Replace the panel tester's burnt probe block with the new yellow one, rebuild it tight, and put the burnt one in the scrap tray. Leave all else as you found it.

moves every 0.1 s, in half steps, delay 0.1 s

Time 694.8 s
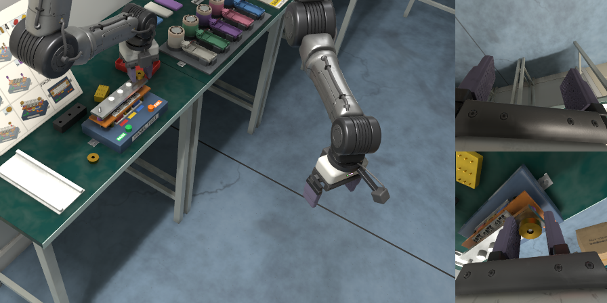C548 R463733518500600500587500549036e425661450 L579708408500600500413500451094e564656488

hold
hold
hold
hold
R503500497500488500500
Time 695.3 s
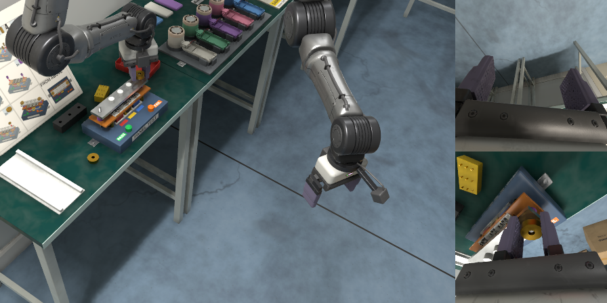C548 R462733518500600500591500542027e423661451 L579708408500600500413500451094e564656488

R503498497500478500500
R504496499500484498500
R504492499500494498500
hold
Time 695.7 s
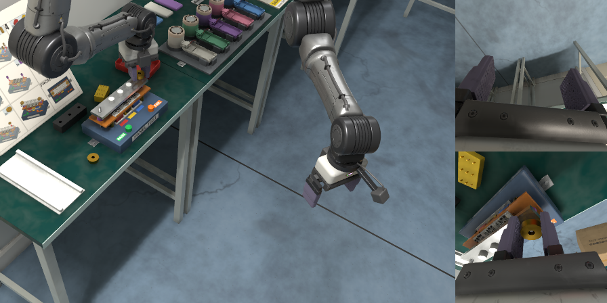C548 R462733518500600500586500551027e425661449 L579708408500600500413500451094e564656488

hold
hold
R504480499
R498462502500508500500
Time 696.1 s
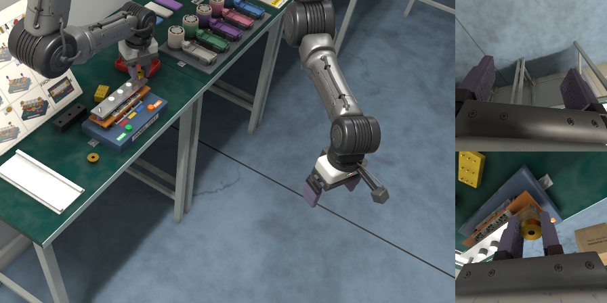C548 R462732518500600500586500552027e425661449 L579708408500600500413500451094e564656488

R481470525500544500500
R456496552500582500500
R437534571500590500500e435490588
R434566573500582500500e456492589
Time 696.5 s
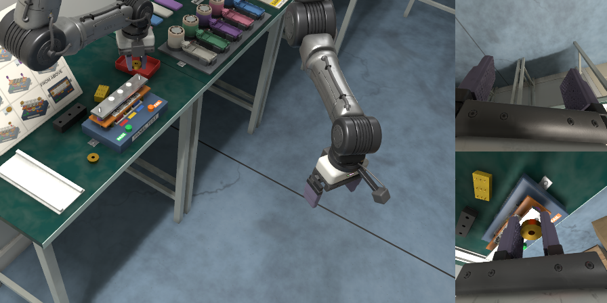C548 R458727523500600500597500522027e416659456 L579708408500600500413500451094e564656488

R444590565500574500500e478494589
R454598555500566500500e498498584
R470588533500554500500
R487570515500540500500
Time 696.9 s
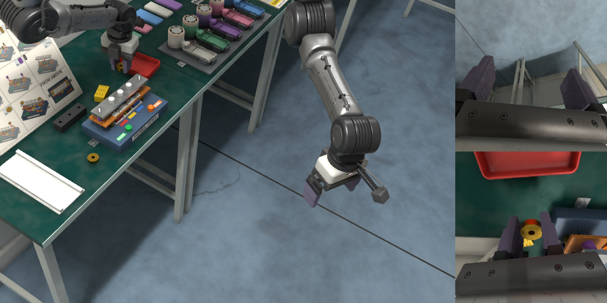C548 R446745537500600500594500467027e411658475 L579708408500600500413500451094e564656488

R495546503500522500500
R500526500
R500512498
R500506498500500500513
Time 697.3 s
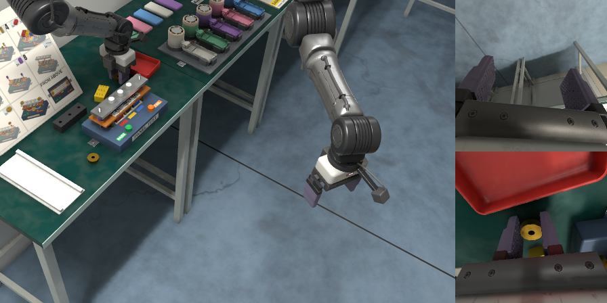C548 R444756539500600500586500450027e414659483 L579708408500600500413500451094e564656488

R500502500
hold
hold
hold
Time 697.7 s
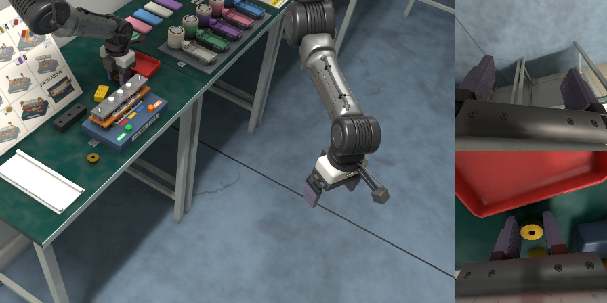C548 R444757539500600500586500449033e415659483 L579708408500600500413500451094e564656488

hold
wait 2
R500480500
R502454498500500500516
R501420485
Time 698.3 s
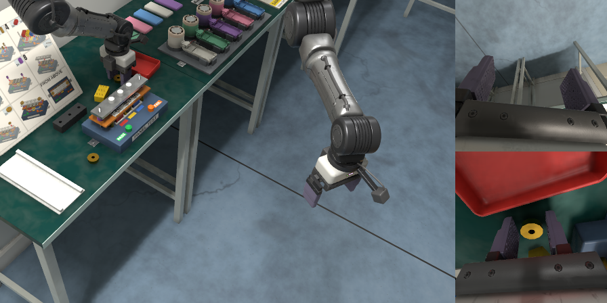C548 R444756539500600500586500450040e414659482 L579708408500600500413500451094e564656488

R505396468e447480444
R511394438
R520406410
R524432384
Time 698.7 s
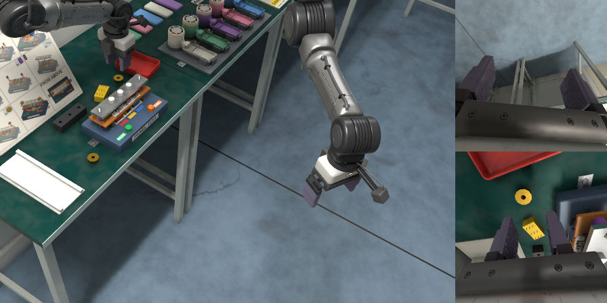C548 R445736532500600500586500449046e403655471 L579708408500600500413500451094e564656488

R526462374
R525498378e496484413
R523528397
R516550439
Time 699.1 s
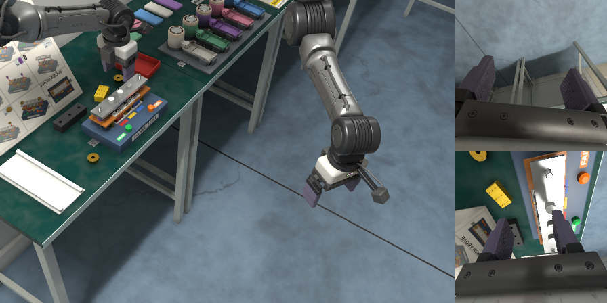C548 R450726510500600500586500449056e398650453 L579708408500600500413500451094e564656488

R504556481
R500548500
R500534500500500500472
R500516500
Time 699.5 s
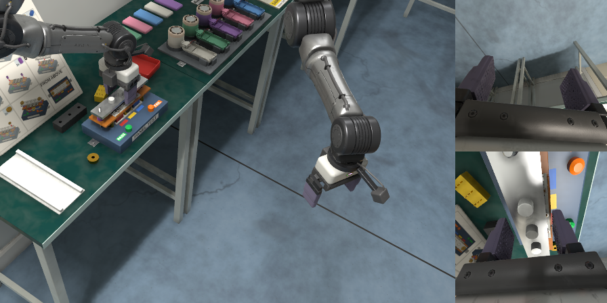C548 R452737500500600500586500450056e401651449 L579708408500600500413500451094e564656488

R500504500
hold
hold
R500500500
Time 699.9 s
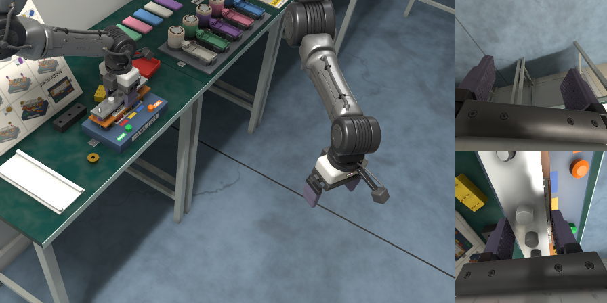C548 R452740499500600500586500450049e402652450 L579708408500600500413500451094e564656488

hold
hold
hold
hold
R498482500
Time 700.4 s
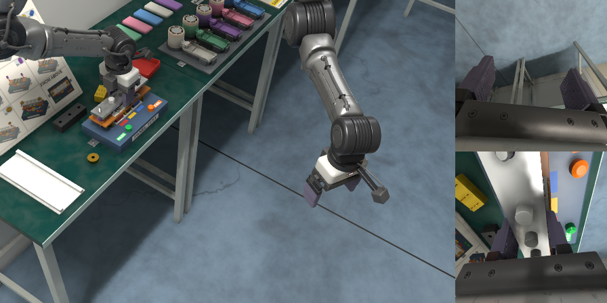C548 R452740499500600500586500450040e402652450 L579708408500600500413500451094e564656488

R498464500
R500452500
R495450497
R465464487
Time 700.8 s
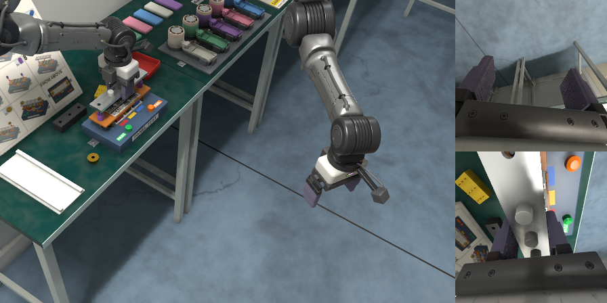C548 R452733499500600500586500450040e399650449 L579708408500600500413500451094e564656488

R427484473
R397514461e450448466
R386540455
R386558455
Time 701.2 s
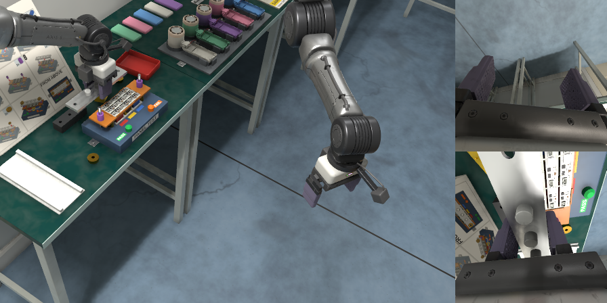C548 R438730494500600500586500450040e390641443 L579708408500600500413500451094e564656488

R391566458
R416568469
R446560479
R476536491
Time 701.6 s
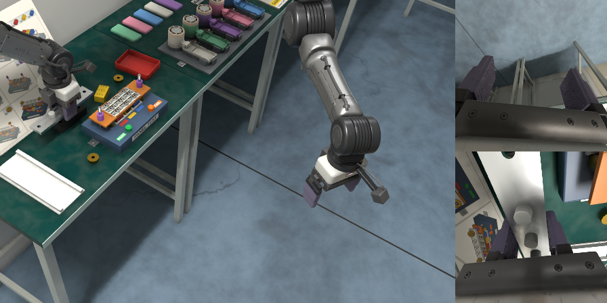C548 R414745485500600500586500450040e385636442 L579708408500600500413500451094e564656488

hold
hold
hold
R500500500
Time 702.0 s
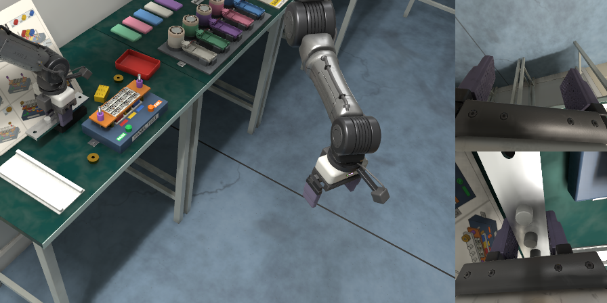C548 R412748484500600500586500450040e385637443 L579708408500600500413500451094e564656488

hold
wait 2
R500500500
R500504500
R500506500
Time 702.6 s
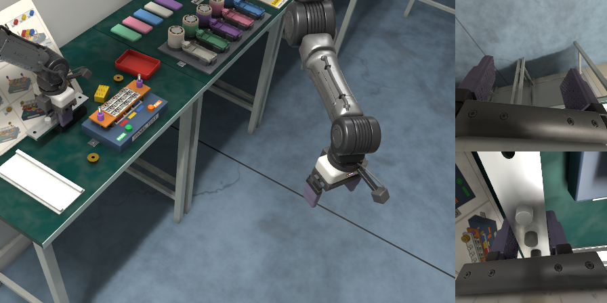C548 R412749484500600500586500450040e385637443 L579708408500600500413500451094e564656488

R502508500
R500510500
R500510500
R500510500
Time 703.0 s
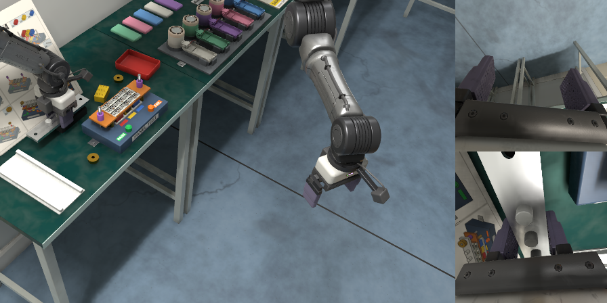C548 R413751484500600500586500450040e386638444 L579708408500600500413500451094e564656488

R500510500
R500510500
R500510500500500500516
R500508500
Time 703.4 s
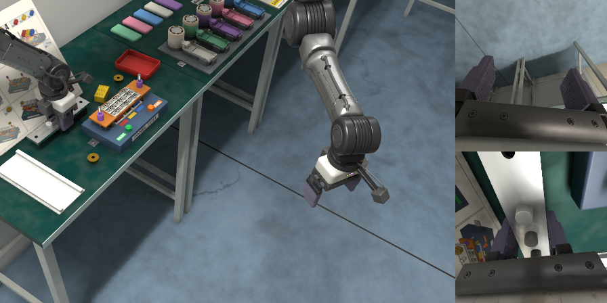C548 R413753484500600500586500450040e387640445 L579708408500600500413500451094e564656488

hold
hold
hold
hold
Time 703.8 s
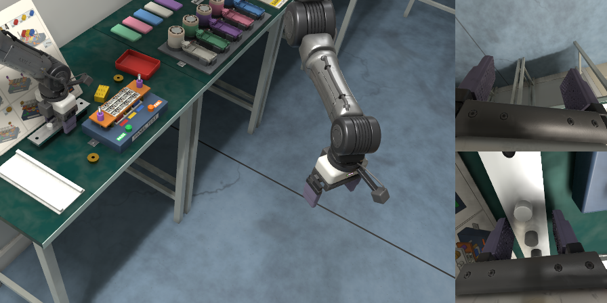C548 R413754484500600500586500450056e388640445 L579708408500600500413500451094e564656488

hold
hold
hold
hold
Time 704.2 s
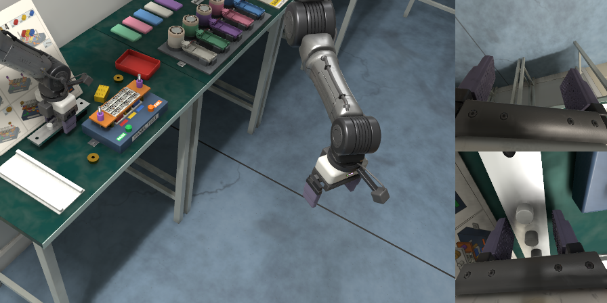C548 R413754484500600500586500450056e388640445 L579708408500600500413500451094e564656488

hold
hold
hold
hold
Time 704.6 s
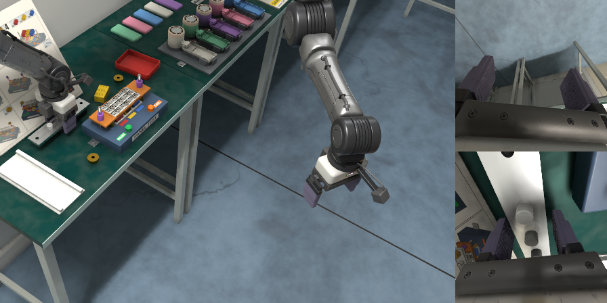C548 R413754484500600500586500450056e388640445 L579708408500600500413500451094e564656488

hold
hold
hold
hold
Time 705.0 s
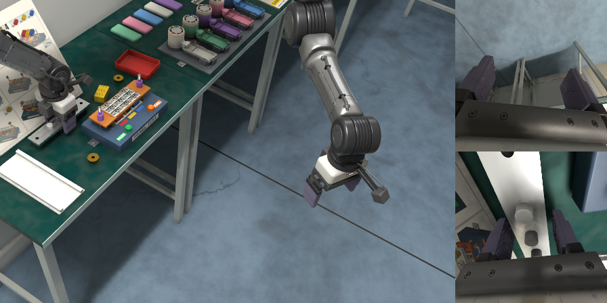C548 R413754484500600500586500450056e388640445 L579708408500600500413500451094e564656488

hold
hold
R500462500
R504424499500500500478e469458468
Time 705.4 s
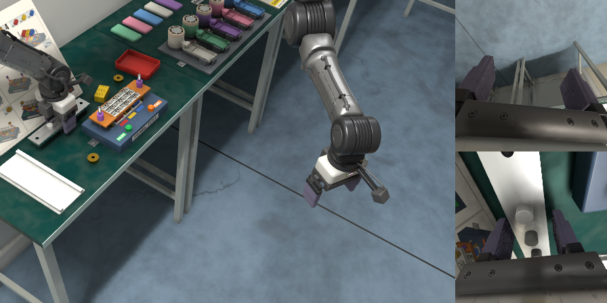C548 R413754484500600500586500450056e388640445 L579708408500600500413500451094e564656488

R522400495e469452460
R552394495
R585408494
R604434490
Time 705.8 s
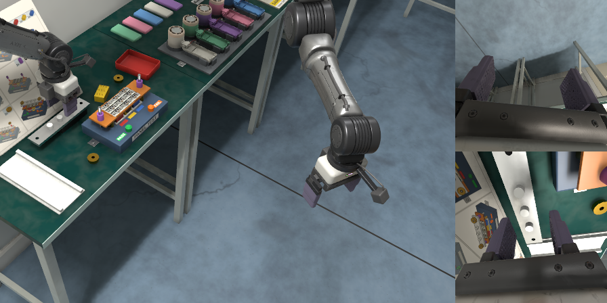C548 R418734484500600500586500449044e382631438 L579708408500600500413500451094e564656488

R608476489
R594516490
R556550494
R520568498
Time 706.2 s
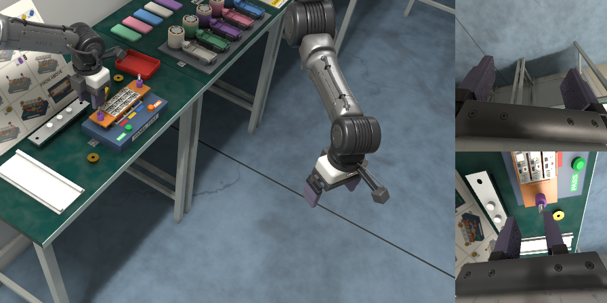C548 R439728481500600500586500450034e388637436 L579708408500600500413500451094e564656488

R500562500e528526508
R500544500500500500474
R502522500
hold
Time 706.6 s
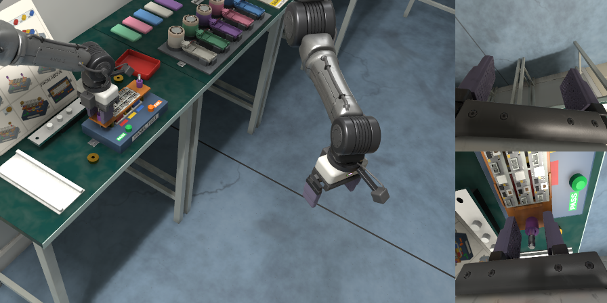C548 R441741481500600500586500450034e395643438 L579708408500600500413500451094e564656488

hold
hold
hold
hold
